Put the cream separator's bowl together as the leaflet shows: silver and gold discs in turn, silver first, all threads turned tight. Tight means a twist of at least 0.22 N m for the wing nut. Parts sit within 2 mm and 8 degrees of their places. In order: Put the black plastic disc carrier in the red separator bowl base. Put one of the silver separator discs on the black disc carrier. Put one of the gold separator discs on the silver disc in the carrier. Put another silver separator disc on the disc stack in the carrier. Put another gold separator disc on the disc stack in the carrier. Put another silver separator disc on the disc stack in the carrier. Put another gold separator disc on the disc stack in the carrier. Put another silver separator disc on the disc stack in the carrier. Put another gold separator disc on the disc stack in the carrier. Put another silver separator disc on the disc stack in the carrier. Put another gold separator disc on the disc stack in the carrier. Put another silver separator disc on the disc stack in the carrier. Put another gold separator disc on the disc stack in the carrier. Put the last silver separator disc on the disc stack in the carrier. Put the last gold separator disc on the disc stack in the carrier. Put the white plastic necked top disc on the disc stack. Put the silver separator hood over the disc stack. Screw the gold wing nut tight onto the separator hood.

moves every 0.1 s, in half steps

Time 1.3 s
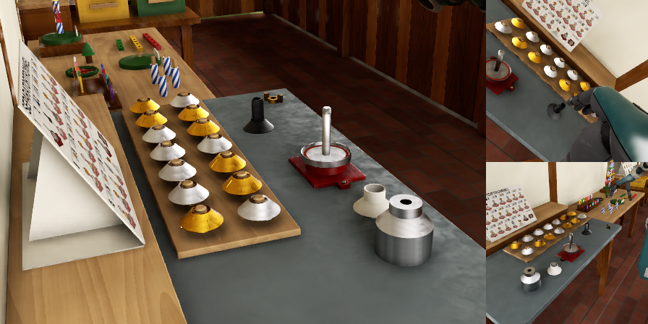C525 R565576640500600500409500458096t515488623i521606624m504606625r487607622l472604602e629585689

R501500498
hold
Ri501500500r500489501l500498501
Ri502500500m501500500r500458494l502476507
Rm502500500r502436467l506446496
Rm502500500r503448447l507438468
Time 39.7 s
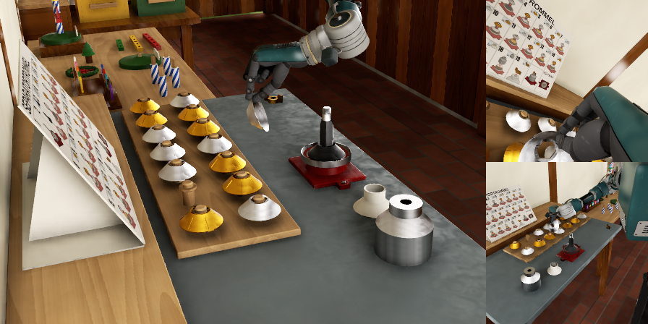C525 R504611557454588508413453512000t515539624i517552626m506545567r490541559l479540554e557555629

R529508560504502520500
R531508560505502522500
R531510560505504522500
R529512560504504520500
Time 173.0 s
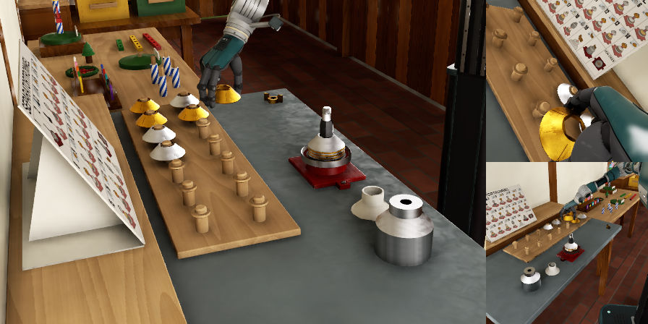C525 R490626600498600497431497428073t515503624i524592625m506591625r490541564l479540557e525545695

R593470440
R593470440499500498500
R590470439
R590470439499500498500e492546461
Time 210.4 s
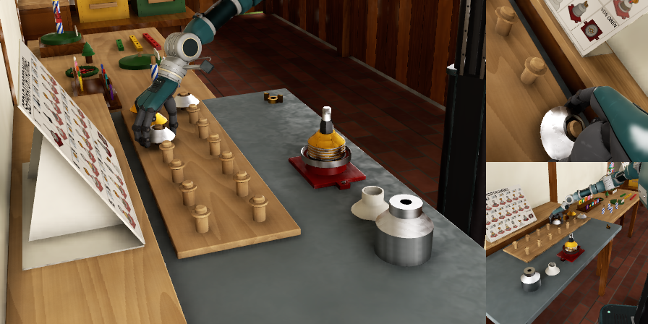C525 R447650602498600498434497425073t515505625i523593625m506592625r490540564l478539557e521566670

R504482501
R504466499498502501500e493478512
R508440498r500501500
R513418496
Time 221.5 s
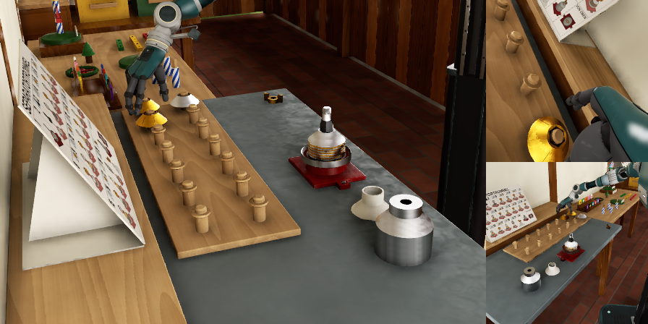C525 R439639628499600497445497416096t515488623i524606624m506606625r490541565l479539559e521558680

hold
R504498499
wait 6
R502526499502498499500t500507502i500496501m500496500
R501554498i500495501m500495500
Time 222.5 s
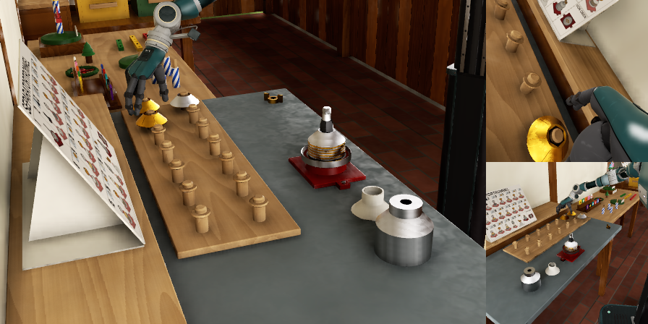C525 R439641629499600497446497416096t515489623i524605625m506605625r490541565l479539559e521559678

R503558495500498500500i500495501m500495500
R504542499501498502500t500503500i500496500m500495500
R507522502t500502500i500499500m500499500
Rt500501500i500499500m500498500
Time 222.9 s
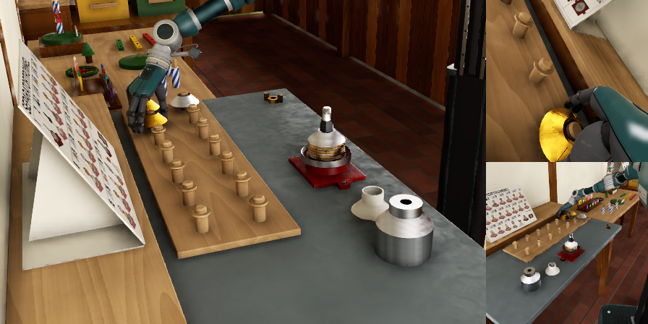C525 R439651628499600497447497415088t515496624i524598626m506599625r490541565l479539559e521566671

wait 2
Rt500502500i500498500m500497500
R504496499t500504500i500492500m500495500
Ri500496500m500495500
Rt500504500i500496500m500495500
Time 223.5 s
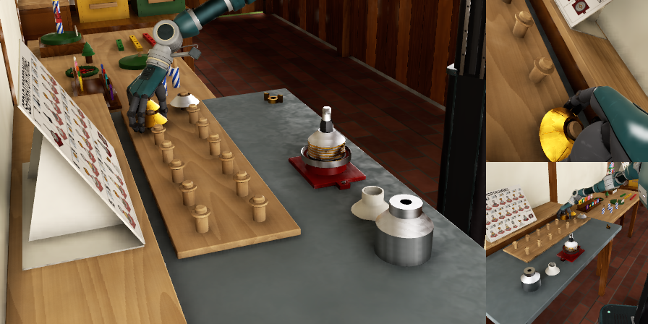C525 R438651628498600498447497415079t515499625i524593626m506594625r490541565l479539559e521566671

Rt500504500i500497500m500495500
Rt500504500
Rt500501500i500501500m500499500
Ri500501500r500500499l500500499
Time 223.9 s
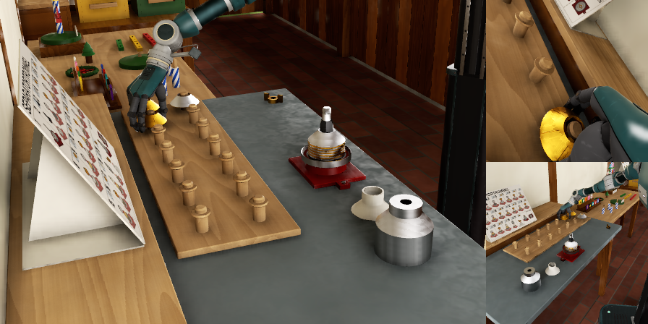C525 R438651628498600498447497415074t515502625i524591626m506590625r490541565l479539559e521566671

Rt500502500i500499500m500499500
Rr500500498l500500498
Ri500499500
Ri500499500
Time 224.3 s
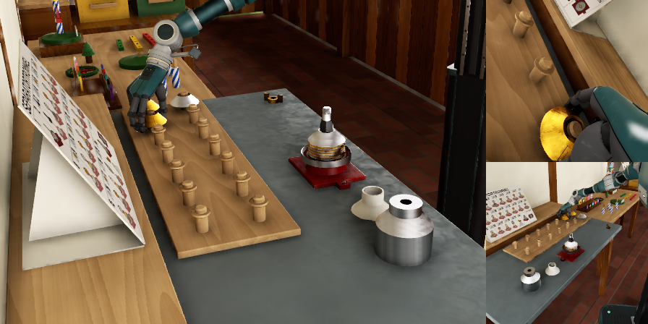C525 R438651628498600498447497415073t515503624i524591626m506590625r490541564l479539558e521566671

Rm500499500
hold
R504492501t500502500
R504480501
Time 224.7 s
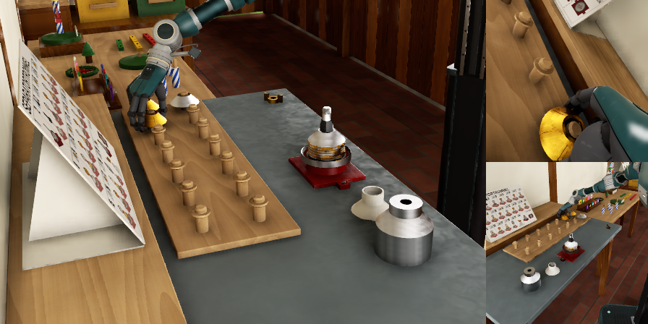C525 R438650628498600498447497415073t515503624i524591625m506590625r490541563l479539557e521566671

R506464498m500499500
R507434496500502500500i500498500
R514410491498504501500e496438556
R541414477498506499500
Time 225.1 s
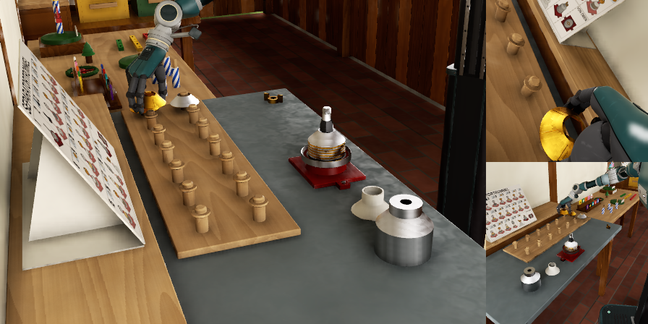C525 R439638627498600498446497416072t515503624i524591625m506589625r490541563l479539557e521557681

R569434460499506498500
R586458446499504498500
R594472440498504499500
R598480439498506499500
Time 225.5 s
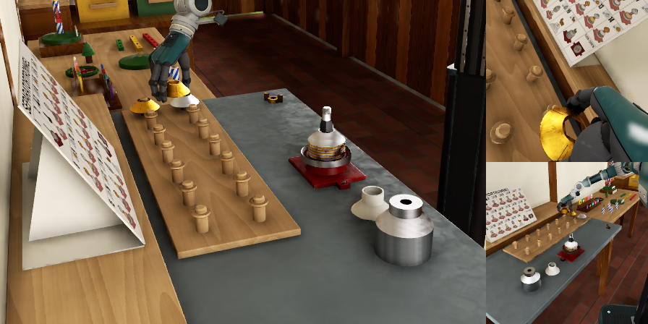C525 R456628618499600497443497418072t515503624i524591625m506589625r490541563l479539557e523544692

R599480440499506498500
R599480440499504496500
R597480441499504496500
R597480441499506498500
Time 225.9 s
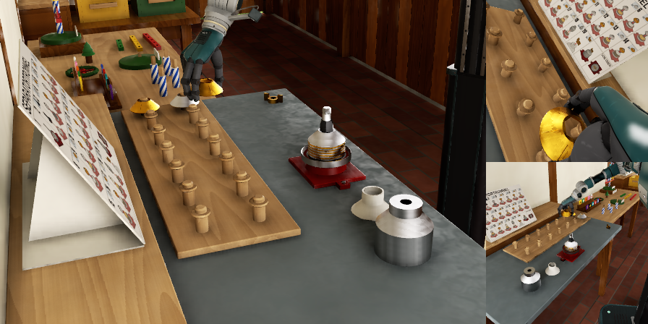C525 R479623604500600497439498421072t515503624i524591625m506589625r490541563l479539557e524540694

R597480441498506499500
R597482441498506499500
R595480442
R596480444499504498500
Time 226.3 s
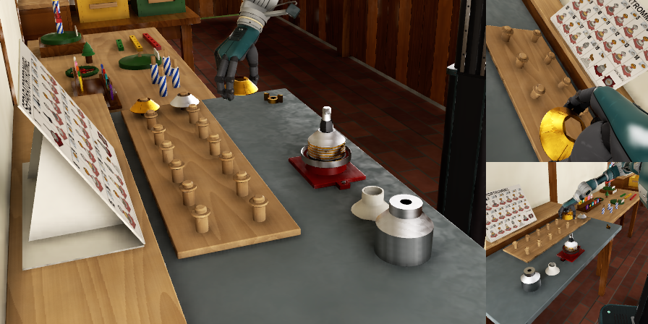C525 R500618591500600496436497423072t515503624i524591625m506589625r490541563l479539557e523544692

R598482443499506498500
R597482441499506498500e490546459
R597482441499504498500e489550449
R597484441500504500500
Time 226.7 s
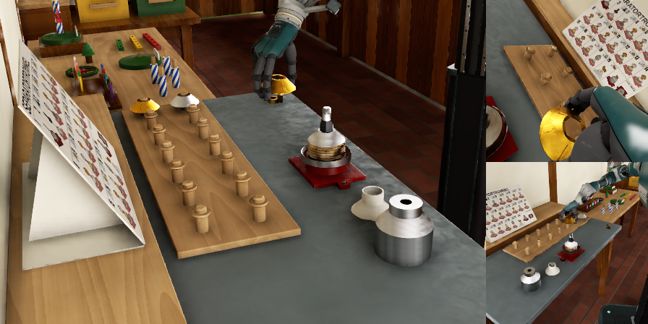C525 R518615581501600495433497426072t515503624i524591625m506589625r490541563l479539557e521554684

R598490443500504500500
R594492444499504498500
R587494448
R565496461500502500500
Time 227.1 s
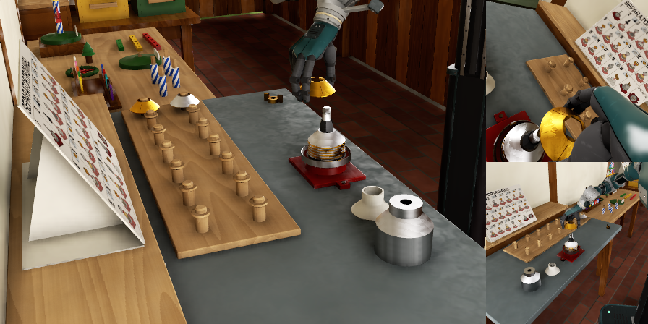C525 R538613569502600495431498427072t515503624i524591625m506589625r490541563l479539557e522570667

R541498477e507524460
R520500490e501506483
R508500498
hold
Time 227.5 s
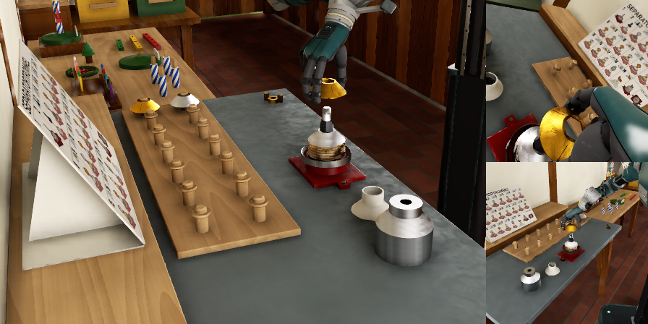C525 R543612566502600495431497428072t515503624i524591625m506589625r490541563l479539557e523574662

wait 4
R502502499
hold
R504500501
hold
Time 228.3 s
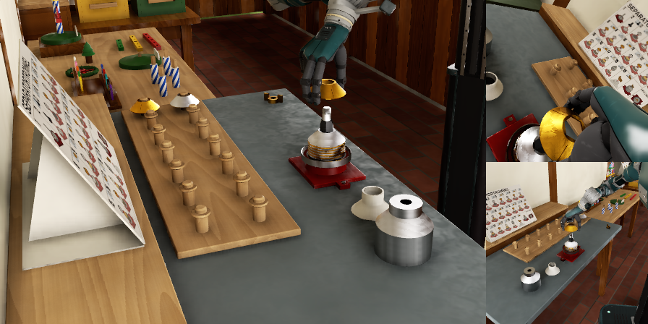C525 R543613566502600495431497428072t515503624i524591625m506589625r490541563l479539557e523574662

hold
R502512499499500498500
R502526499498498494500
R502542501496494493500
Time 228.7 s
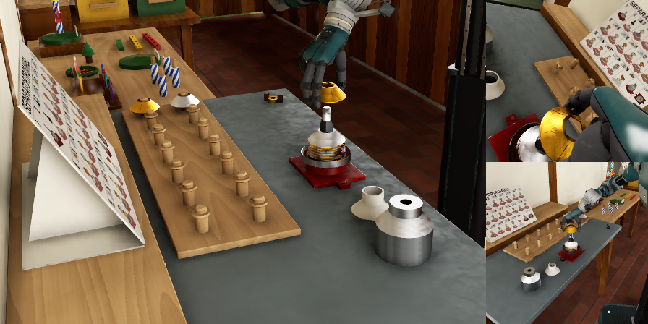C525 R543616566504600494431498427072t515503624i524591625m506589625r490541563l479539557e524574663

R502556501495492491500
R504562501
R504560501
R504544499
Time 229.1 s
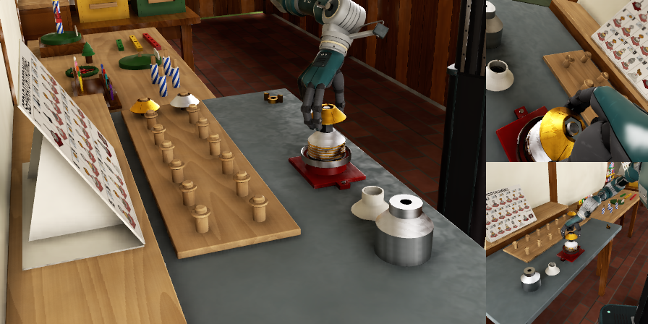C525 R543628566508599492434500425072t515503624i524591625m506589625r490541563l479539557e526577667

R502528499
R502520501
R504520501e499498502
R502518501e498498501
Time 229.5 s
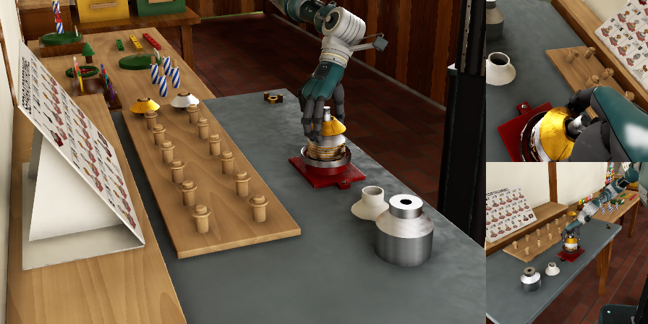C525 R544634566509599492434500425072t515503624i524591625m506589625r490541563l479539557e528578667

R500516500
hold
R504502501
hold
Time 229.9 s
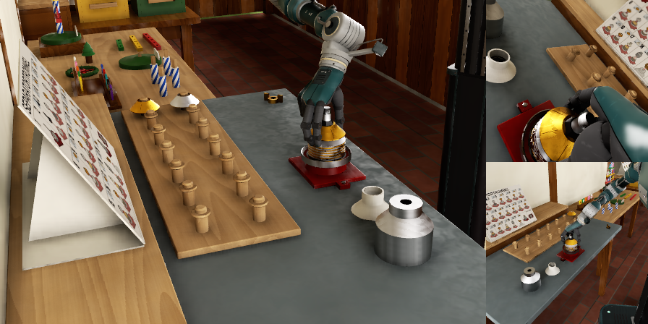C525 R543636566508599492434500425072t515503624i524591625m506589625r490541563l479539557e528578667

hold
hold
R504500499500498500500e518518511
Re539536517
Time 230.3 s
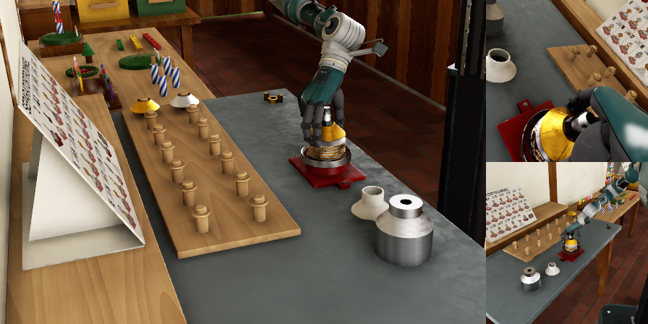C525 R543636566508599492434500425072t515503624i524591625m506589625r490541563l479539557e529580668

Re548544519
R504500499e551546516
Re556546512
R504500499e562546510
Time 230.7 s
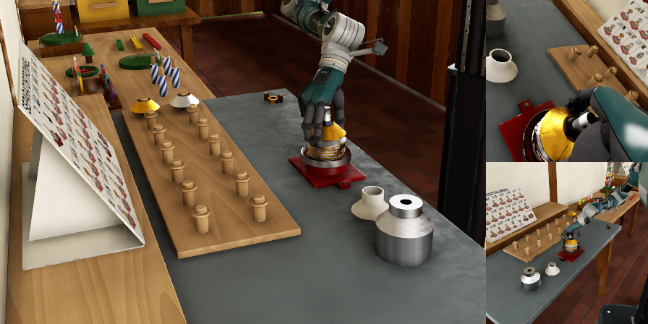C525 R543636565509599492434500425073t515503624i524591625m506590625r490541563l479539557e540590671

Re567546507
R506500500e570544502
Re573542499
R504500499e577542493
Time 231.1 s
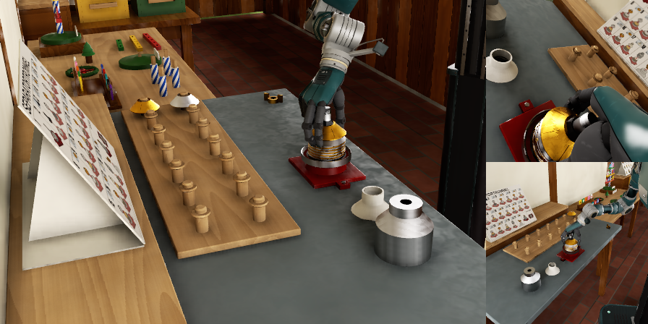C525 R543636566509599492434500425073t515503624i524591625m506590625r490541563l479539557e556600671

R506500498t501502500e581540486
Rt501501500i500499500m500499500e567530486
Rt501500500i499500500m500499500
R502500499t500498500i500501500m500501500
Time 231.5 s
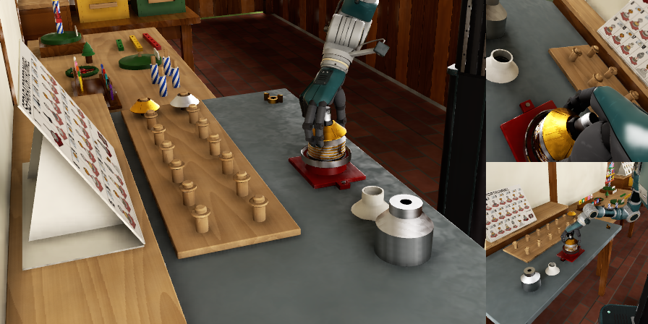C525 R543636565508599492434499425072t516503624i524591625m506590625r490541563l479539557e569606668

Rt499497500i500502500m500502500
Rt499497500i501503500m500503500
Rt499497500i500504500m500503500
Rt500493500i500508500m500508500r500500501l500500501
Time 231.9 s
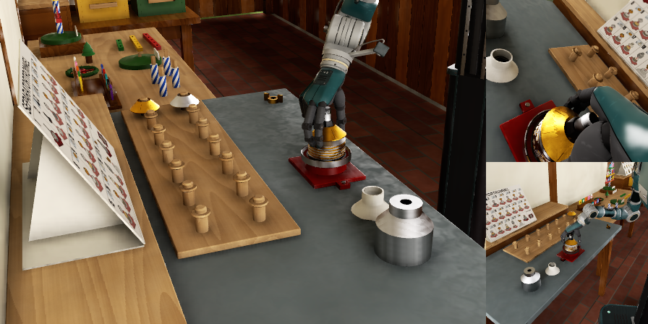C525 R543636565508599492434499425079t515500624i524594625m506593625r490541563l479539557e568606668

Rt500488499i500508500m500513500r500500502
Ri500506500l500500502
Ri500506499
Rr500500501
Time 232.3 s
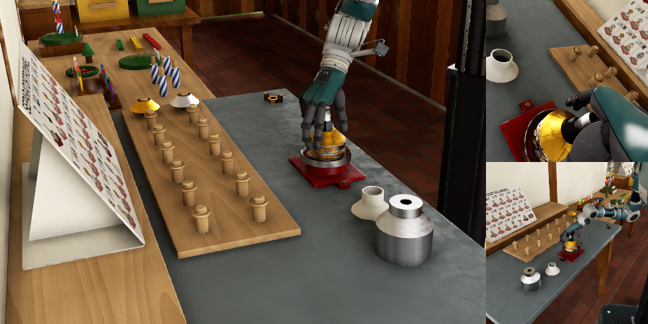C525 R543636565508599492434499425096t515488623i524605625m506606625r490541565l478539559e568606668

hold
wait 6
R504492501
R504480501
R502458499
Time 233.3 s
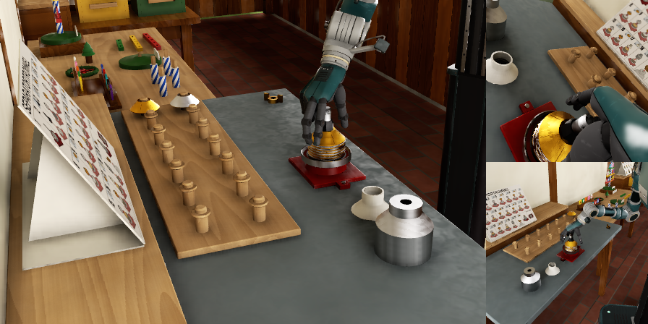C525 R544633566508599492434499425096t515488623i524605624m506606625r490541566l478539559e568606668

R501430498501500502500
R494414506
R479416527502500501500
R461434550
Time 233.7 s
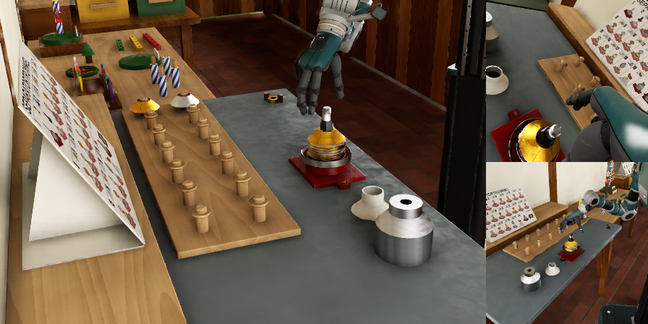C525 R540616569507599493434499425096t515488623i524605624m506606625r490541566l478539559e562604666

R445466567501502502500
R436492576501502502500
R432504579
R432508579501500504500
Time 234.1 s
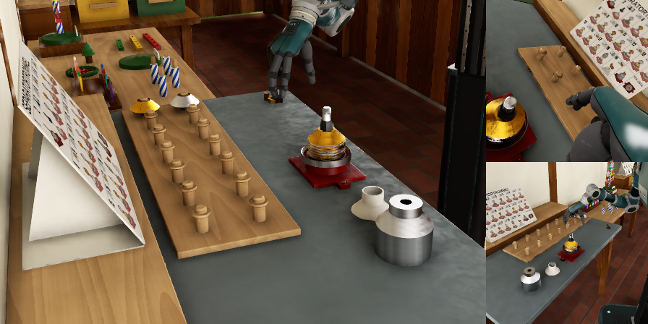C525 R525615586506600493433499426096t515488623i524605624m506606625r490541566l478539559e557597681

R434512577e506458574
R436514576
R434516579502502501500
R432516579503502503500
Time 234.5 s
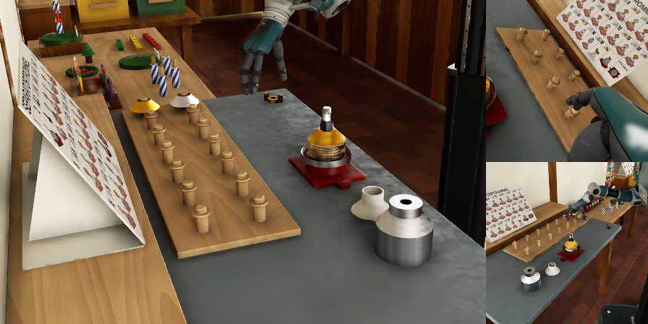C525 R510618603504600494433499426096t515488623i524605624m506606625r490541566l478539559e559587696

R434516577
R434516577501502504500
R434516579
R434516579
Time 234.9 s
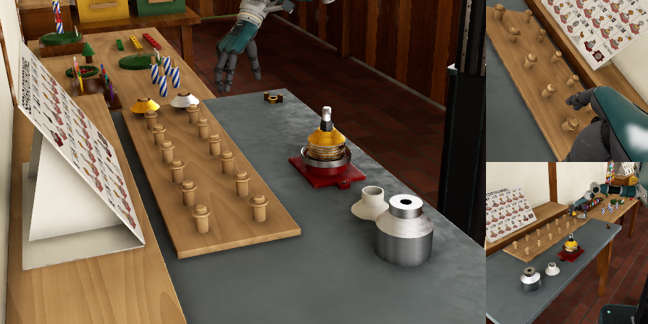C525 R497622618503600495432498427096t515488623i524605624m506606625r490541566l478539559e560579705

R434516577501500504500
R434516577
R434516579503502503500
R434516579
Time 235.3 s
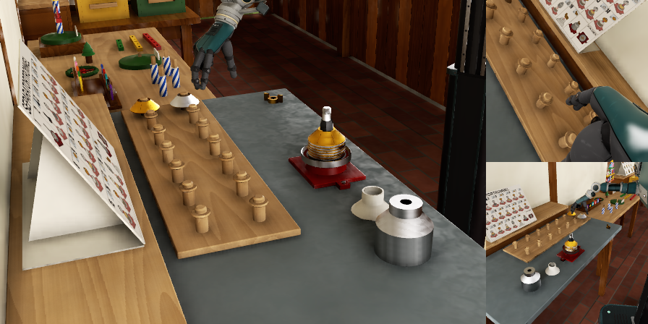C525 R480626637501600496432497427096t515488623i524605624m506606625r490541566l478539559e559574709

R434516577
R434514577501502504500
R434514577
R439522573
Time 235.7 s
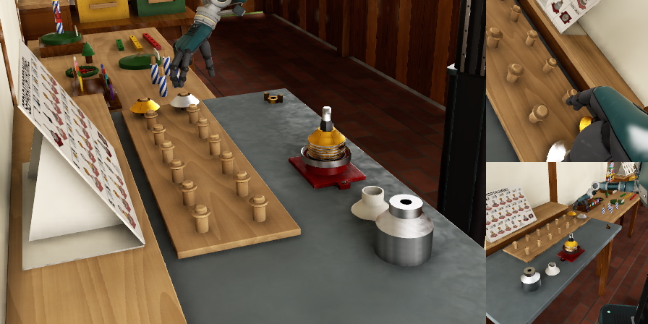C525 R464630654499600496431497428096t515488623i524605624m506606625r490541566l478539559e555572708

R447534564503500503500
R462540547
R482536524
R496526507501502502500
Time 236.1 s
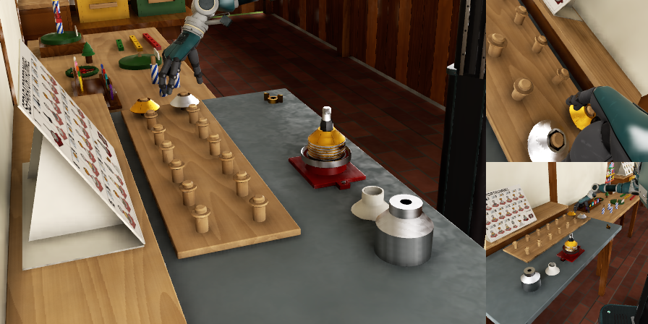C525 R457638662499600497431497427096t515488623i524605624m506606625r490541566l478539559e550573703

R502512501
R504502499
hold
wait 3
R504496499
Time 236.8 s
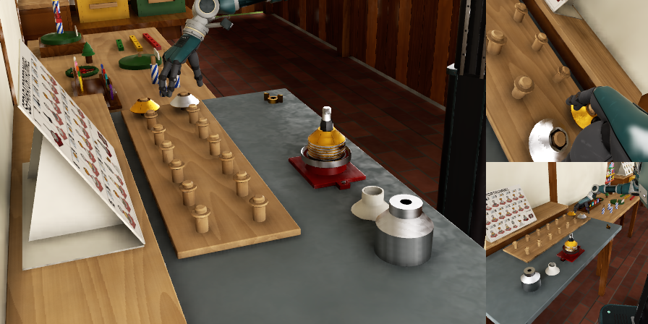C525 R457639662498600497431496428096t515488623i524605624m506606625r490541566l478539559e550574703

hold
hold
hold
R501526504t500507501i500495501m500495500
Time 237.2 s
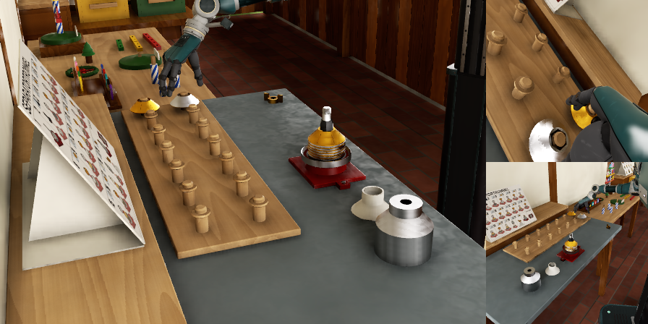C525 R457639662498600497431496428096t515488623i524605624m506606625r490541566l478539559e550574703

R500552508502502499500
R502554506502504499500t500506501i500495501m500495500
R501538502i500500499m500496500
R504520499i500503498
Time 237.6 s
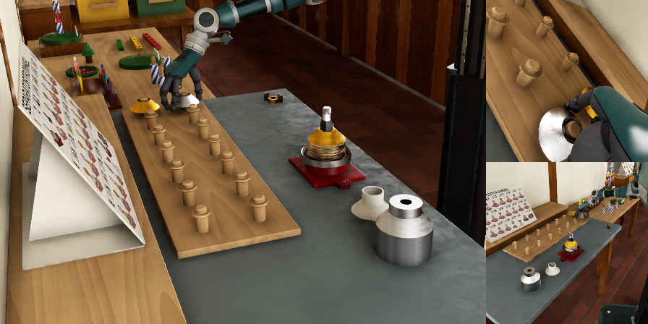C525 R457650663498600498429497429088t515495624i523595627m506600625r490541566l478539559e550579698

Ri500504498
hold
Ri501504498
Rt500502500i501508498m501499500
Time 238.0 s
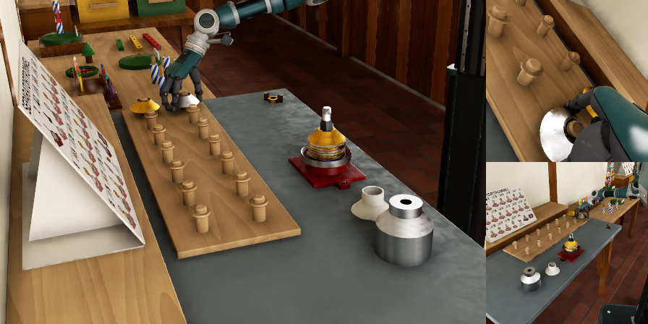C525 R457650663498600498429497429087t515495624i523595627m506599625r490541566l478539559e550579698

Ri501507498m501498500
Rt500505500i500500498m500495500
Rt500505500i500492499m500495500
Ri500490499m500495500
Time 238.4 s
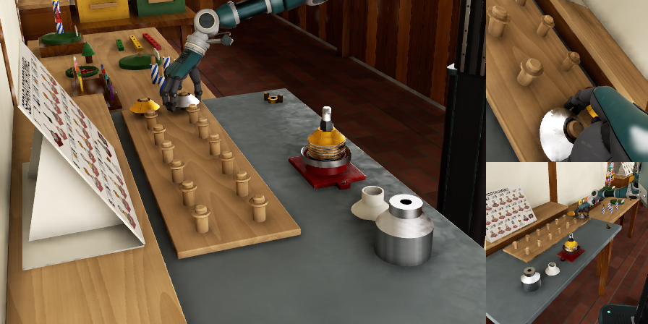C525 R457650663498600498429497429078t515501625i524594625m506594625r490541566l478539559e550579698

Rt500504500i500496500m500495500
Rt500502500m500499500
Rt500502500m500499500r500500499l501500499
Rt500502500i500499500r500500498
